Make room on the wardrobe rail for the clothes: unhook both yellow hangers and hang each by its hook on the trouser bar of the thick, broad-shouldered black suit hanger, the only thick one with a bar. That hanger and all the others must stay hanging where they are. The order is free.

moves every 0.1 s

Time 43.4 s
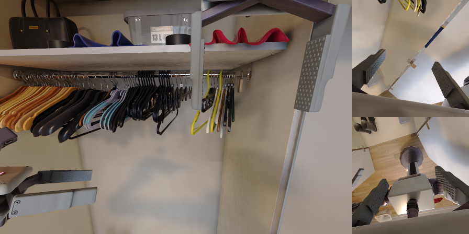C513 R518505288500600500599500489104e566478245 L457545310582529549556475421104e358556236

R501500498 L501499498
R502502498 L501501498
R502507498e499507501 L502506499e500507501
R502513498e499516502 L502514499e500516502
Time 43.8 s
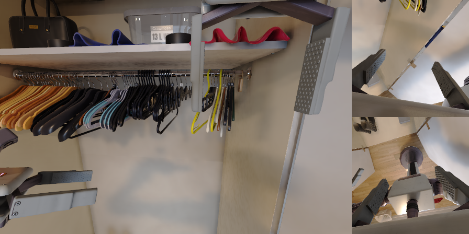C513 R518505288500600500599500489104e566477245 L457546310582529549556475421104e358555236

R501520499e499522502 L501520499e500522501
R501526499e499522500 L501525499e500522496
R501527499e500521499 L501526498e500521495
R501522498e500521500 L501523498e500521498
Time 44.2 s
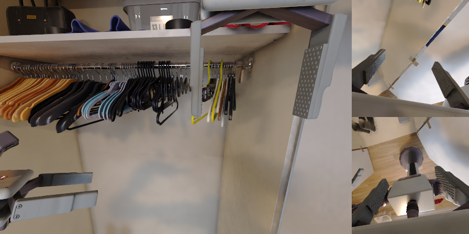C514 R518507289500600500599500489104e566477244 L457547310582529549556474421104e358555235

R502520497e499521500 L501520497e500521499
R502521498e499522501 L502520498e500521500
R501521498e499522502 L502520498e500522501
R501521499e499521502 L501520499e500522501
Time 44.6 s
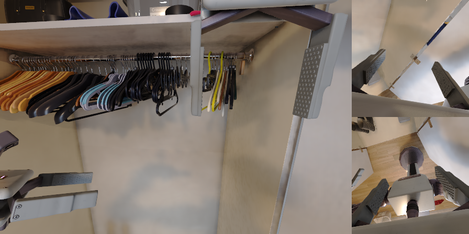C513 R518506288500600500599500489104e566477244 L457547310582529549556475421104e358554235

R501521499e499521501 L501521499e500521500
R501520498e499521501 L501520499e500520500
R502519498e499521501 L501519498e500521501
R502517498e499521502 L501516498e500521503
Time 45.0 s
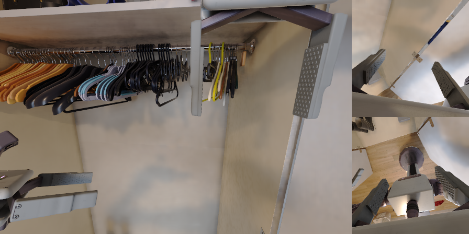C513 R518506289500600500599500488104e566477244 L457547310582529549556475421104e358555235

R502512498e499519503 L502512498e500519506
Re499511503
hold
hold
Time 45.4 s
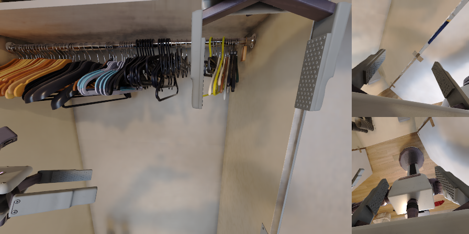C514 R518504289500600500599500489104e566478245 L457545309582529549556474421104e358556236

hold
R501500498
L501499499500500500460
R499499500500500501500 L503499501499500499460
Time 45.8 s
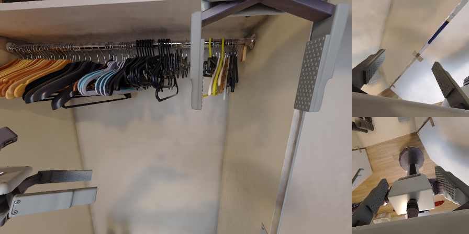C513 R518505289500600500599500489104e566478245 L457545310582529549556474421102e358556236

R497496501500501503500 L506498503497501496460
R493492503500503505500 L510496506494502493460
R489489505501504508500 L515495510491503489460
R487487506501504510500 L518494513489504487460
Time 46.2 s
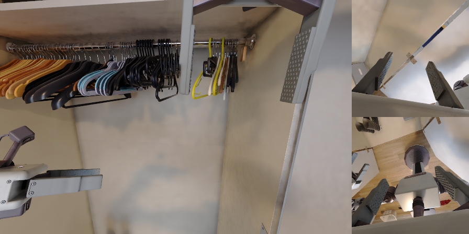C513 R514501291491600501598509484104e565479247 L462544313587524543549460423068e358557243

R486486507500504510500 L519493514489504485460
R489488506500504509500 L519492513489504485466
R492491503501503506500 L518492513489504485500
R496494500501502504500 L518492512489504485500
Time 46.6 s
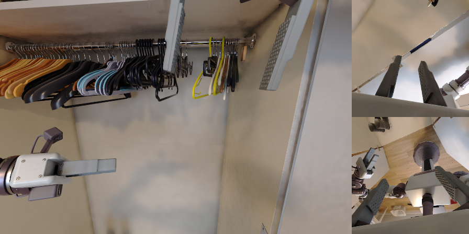C514 R509496293480598502596519480104e565479250 L469541319593511535534438429032e359559254

L518492512489504485500
L517492513489504486500
L517492514488504485500
L517492514488504485500
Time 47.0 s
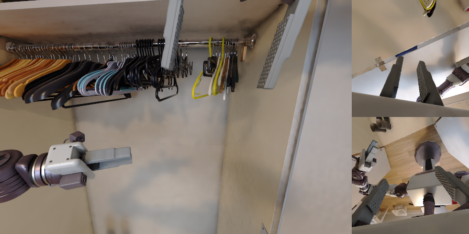C514 R509496293479598502596520479104e565479250 L476538326596496529515421440030e362564265

L516492514489504485500
L515491513489504485500
L515492512489504485500
L515492512488504485500
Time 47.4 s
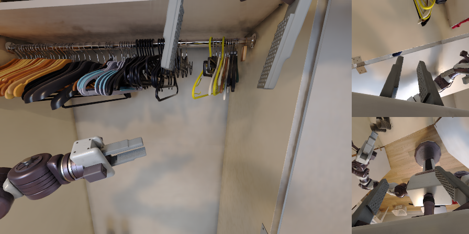C514 R509496293480598502596520479104e565479250 L482535332595480525493411454030e367571276

L514492513488504486500
L514492513489504486500
L514493513489504485500
L513493512489504485500
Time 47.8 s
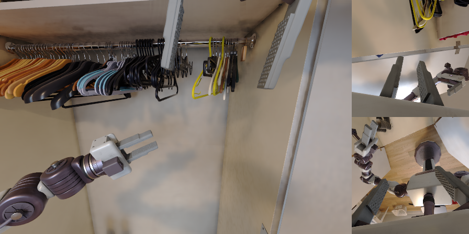C514 R509496293480598502596520479104e565479250 L488532338590464524472409471030e373579285

L511493511488504485500e517518518
L511493511488504485500
L511493511488504485500
L511493512489504485500
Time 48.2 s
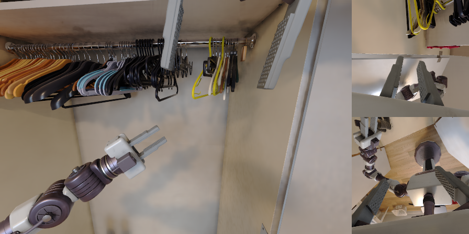C514 R509496293480598502596520479104e565479250 L492529343583450526451414489030e381587293

L511493512489504486500
L512493513488504486500
L512493514488504485500
L513493515488504485500
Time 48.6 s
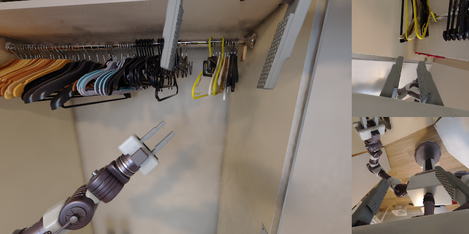C514 R509496293480598502596520479104e565479250 L496527350572438531434426507030e392596300

L514494516488503485500
L515493517489503485500
L516493519489504485500
L518493521488504486500
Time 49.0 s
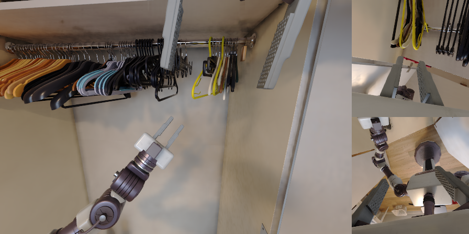C514 R509496293480598502596520479104e565479250 L502524358560430538420444522030e407604306

L519493522488504486500
L519493523488504485500
L520493524488504485500e547507511
L521494524488504486500e547504510
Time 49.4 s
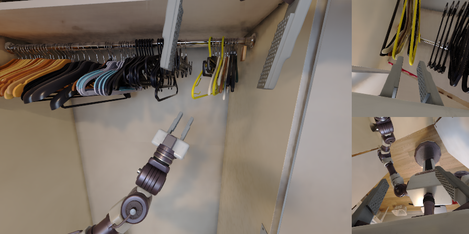C514 R509496293480598502596520479104e564479249 L510521368547426547413467535030e426608311

L520493524489504486500e548502508
L520494525488504485500e550501506
L520493525488504485500
L517495520490503488500
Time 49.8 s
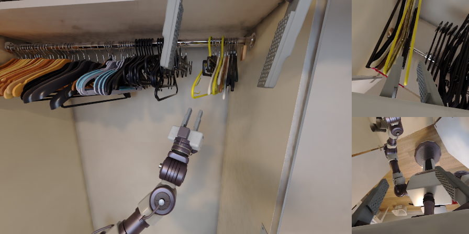C514 R509496293479598502596520479104e564479249 L519519379535426557411492544030e446608314

L512496514493502492500
L505497508496501495500
L501498503
L499499499
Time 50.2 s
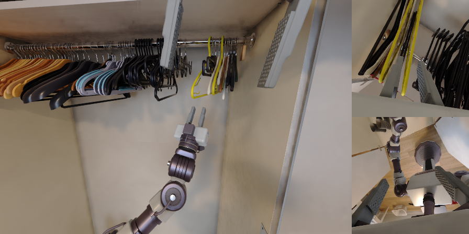C514 R509496293479598502596521479104e564479249 L521518383531427560411500546030e455607314

hold
hold
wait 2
R499499498 L499498498
R499499497 L499498497
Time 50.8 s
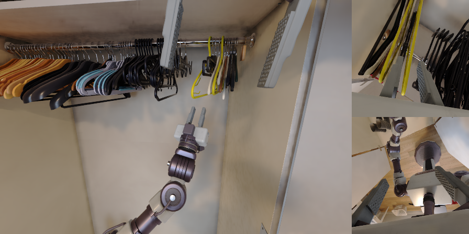C514 R509496293479598502596521479104e564479249 L521518383531427561411500546030e455607314

hold
hold
hold
L499498499
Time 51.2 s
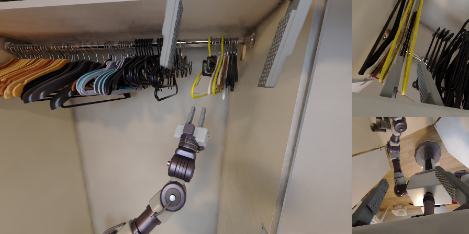C514 R509496292479598502596521479104e564479249 L521518382531427561411500546030e455607314

L499494501
L500489503
L501481506
L501476508
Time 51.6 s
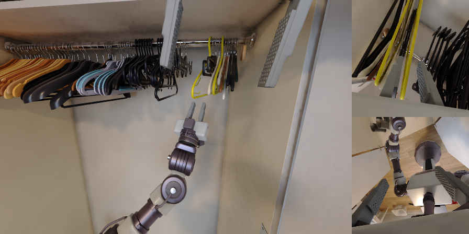C514 R509496292479598502596521479104e564479249 L522512385531427560411500546030e456604316

L502473508
L503476507
L502481504
L502487502
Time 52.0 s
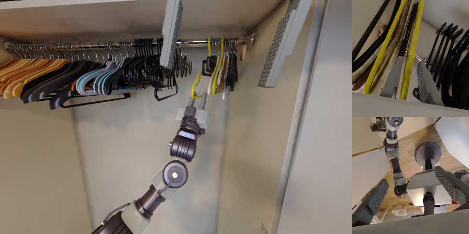C514 R509496292479598502596521479104e564479249 L523504388531427560411500546030e459596319

hold
hold
hold
L499499499500500500470
hold
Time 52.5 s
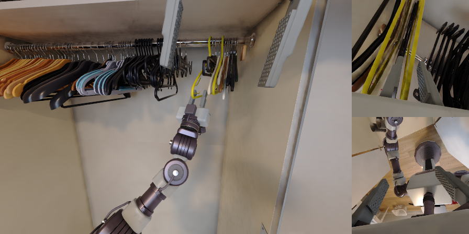C514 R509496292479598502596521479104e564479249 L523503388532427561411500546029e459595319

hold
L499499498
hold
hold
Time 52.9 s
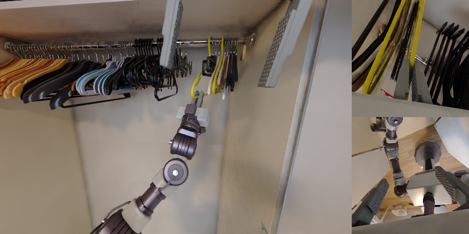C514 R509496292479598502596521479104e564479249 L523503388532427561411500546007e459595319

hold
hold
hold
hold
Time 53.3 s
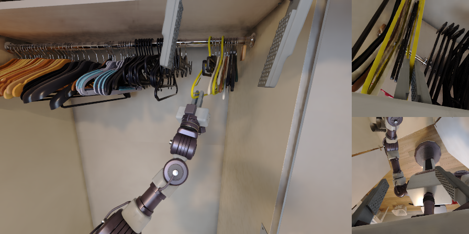C514 R509496292479598502596521479104e564479249 L523503388532427561411500546006e459595319

L500498500501500499500
L502497503503500498500
L504496507506500497500
L505496509507500496500
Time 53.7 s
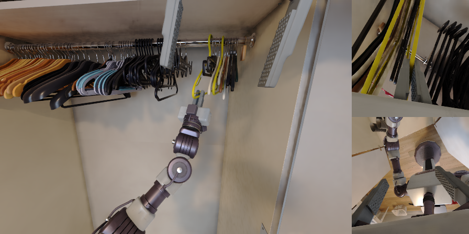C514 R509496292479598502596520479104e564479249 L524502391529423556411500546006e462594319

L505497509508500495500
L505498508509500495500
L503499506509500496500
L501499502507500497500
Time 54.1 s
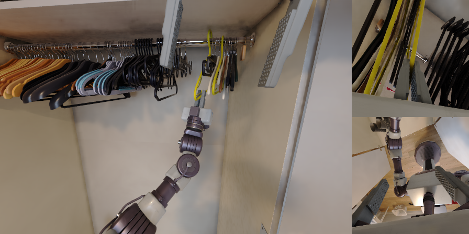C514 R509496292479598502596521479104e564479249 L526501395524414546411500546006e469590319

L498500496505500497500
L495500491504500498500
L492500486
L490500483
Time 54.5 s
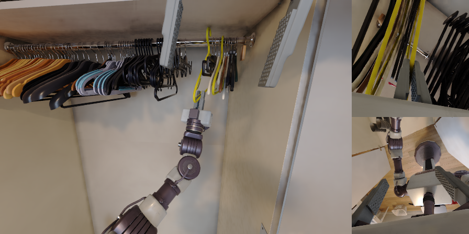C514 R509496292479598502596521479104e564479249 L524502391522412542411500546006e470591318

L489503480500500500500e484514499
L489507479499500500500e482516498
L490515480497500501500
L491523483496500502500
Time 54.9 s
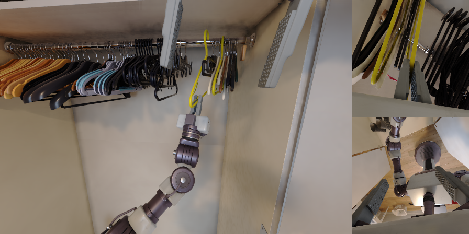C514 R509496292479598502596521479104e564479249 L520507383523414546411500546006e462599317

L493531486495500503500
L494536489495500503500
L496542492494500503500
L498547496494500503500
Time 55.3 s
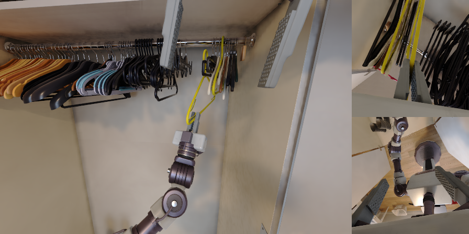C514 R509496292479598502596521479104e564479249 L519524380527420553411500546006e455611312

L501550500495500503500
L502552504496500502500e493521485
L503554506496500502500
L502554506496500502500
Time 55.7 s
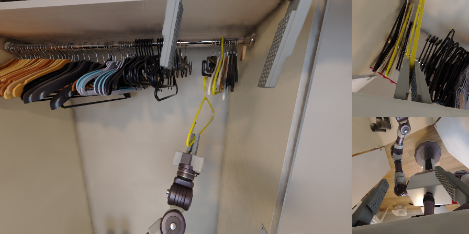C514 R509496293479598502596521479104e564479249 L520546382530424558411500546006e451621305

L498553505496499502500
L492551504498498501500
L482545500499494500500
L473537495500489500500
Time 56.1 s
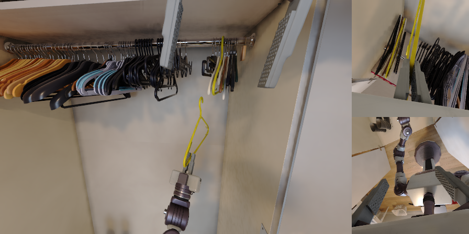C514 R509496292479598502596521479104e564479249 L515567383528427562409500540006e450629297

L466527491500485500500e492515482
L462517489500482500500
L460508489500481500500
L460503491500481499500
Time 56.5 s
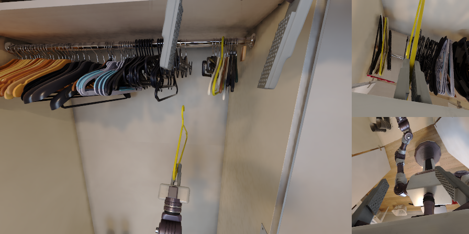C514 R509496293479598502596520479104e565479249 L499574380511427568401500516006e446635290

L459499492501480499500
L459499492501480500500
L460499493500481500500
L460498495500481499500
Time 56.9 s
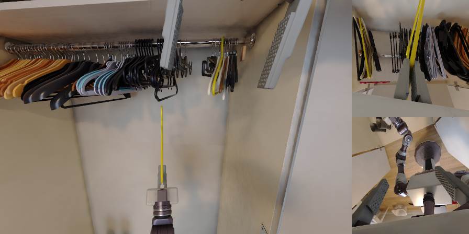C514 R509496293479598502596521479104e564479249 L482574377492427568401499488006e445638286

L459498496501480499500e501500501
L459499497501481500500
L457499498500481500500
L456499499500481500500
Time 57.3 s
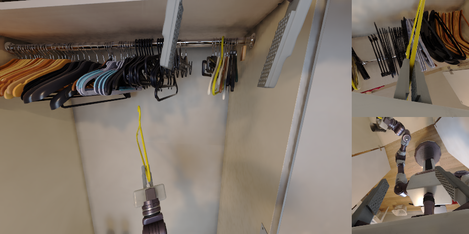C514 R509496293479598502596521479104e564479250 L464574377474427563408499461006e445638286

L456499499500480500500
L456498500500480499500
L455497502501481499500e507495507
L454496503501481500500e507493509
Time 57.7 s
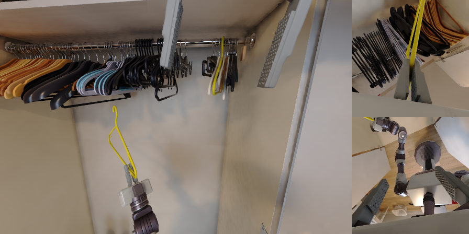C514 R509496293479598502596520479104e564479250 L445573378457427553423500437006e446637288

L455492504500481500500e508492510
L457488504500482499500e508489513
L466488503500486499500e505489513
L477490501500491500500
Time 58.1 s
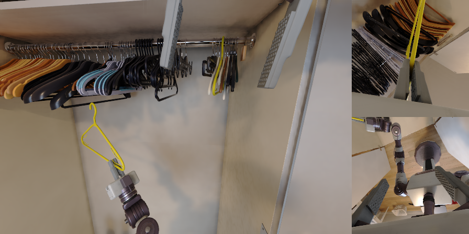C514 R509496293479598502596520479104e565479249 L429570380446427541439500421006e448633293

L488493500
L496496499500499500500
hold
hold
hold
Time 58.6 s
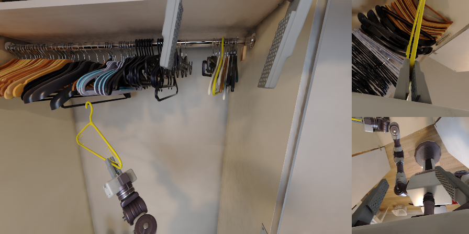C514 R509496293479598502596520479104e565479249 L427569380445427540441500419006e447632294

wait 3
L501498499
hold
hold
L500499498
hold
L499497499
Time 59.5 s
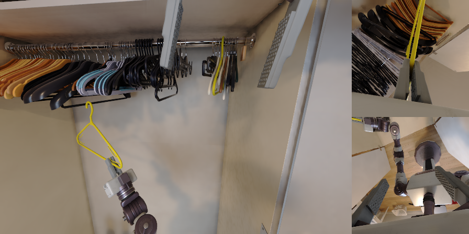C514 R509496293479598502596520479104e565479249 L428569380445427540441500419006e448632294

L499493500
L496488501
L493484503
L490485505
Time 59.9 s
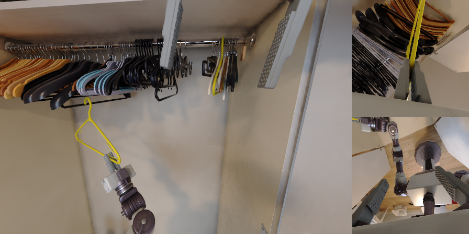C514 R509496293479598502596520479104e564479249 L425564382445427540441500419006e446630296

L488489508
L486495509
L485500509
L488506508
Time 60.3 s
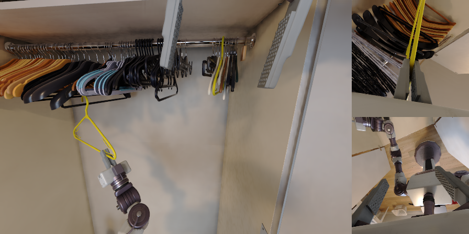C514 R509496293479598502596520479104e565479249 L419563386445427540441500419006e444628299

L491509505
L494512503
L497512501
L499511499
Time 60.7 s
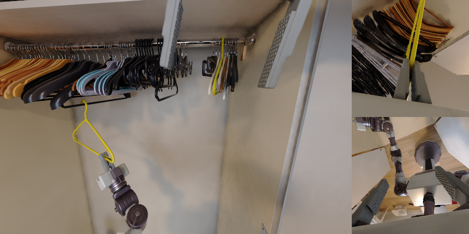C514 R509496292479598502596520479104e565479249 L417568388445427540441500419006e444628299

L500507499
L501504499
hold
L500499498
hold
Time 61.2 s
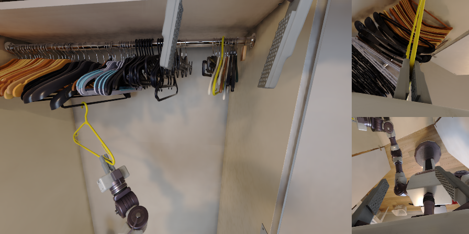C514 R509496292479598502596520479104e565479249 L417570388445427540441500419006e445628298

hold
L501499498500500500523
hold
hold
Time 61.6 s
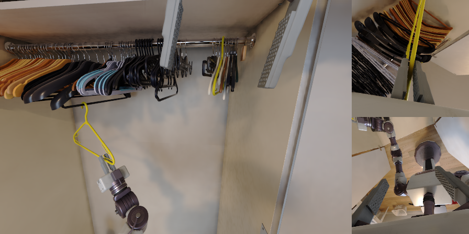C514 R509496293479598502596520479104e565479249 L417570388445427540441500419016e445628298

hold
hold
hold
hold
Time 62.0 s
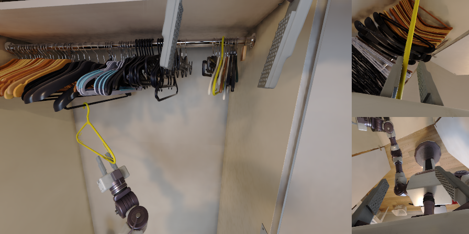C514 R509496293479598502596520479104e565479249 L417570388445427540441500419030e445628298

L502505497
L504512496
L509521494
L516527493500502500500
